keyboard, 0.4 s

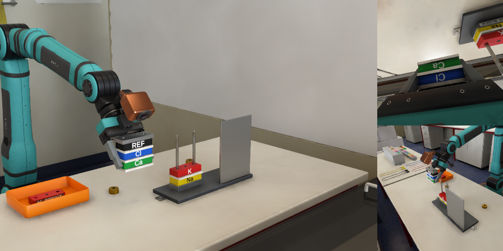R -140 397 1181, 43 77 -47, 74 0 67, 88. Camera 521, 0 25 97, 100 0 0

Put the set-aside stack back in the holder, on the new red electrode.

> d48 r65 w36 x11
